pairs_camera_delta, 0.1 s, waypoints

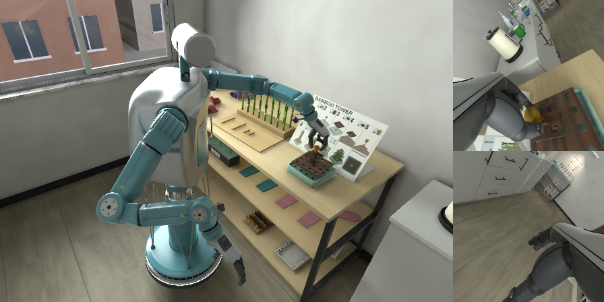R 7 374 899, -3 82 57, 72 41 -55, 96, tips 15 -12 123, 21 106 124, 4 106 125. L 419 -18 1301, -3 82 58, -86 -31 40, 17, tips 15 -25 125, 15 -68 125, 7 -45 63. Base. Camera 879, 2 -82 -57

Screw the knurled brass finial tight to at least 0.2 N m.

R: position x=-1 y=+0 z=+1 rotation rx=+0.5 ry=+0.4 rz=-0.4 thumb thumb_x=+0 thumb_y=+0 thumb_z=+0 index index_x=+0 index_y=+0 index_z=+0 | L: position x=+1 y=-1 z=-1 rotation rx=+0.9 ry=-38.9 rz=-27.2 grip=+1 thumb thumb_x=+0 thumb_y=+0 thumb_z=+0 index index_x=+0 index_y=-1 index_z=+0 middle middle_x=+0 middle_y=+2 middle_z=+7 | base forward=+0 left=+0 turn_left=+0.0
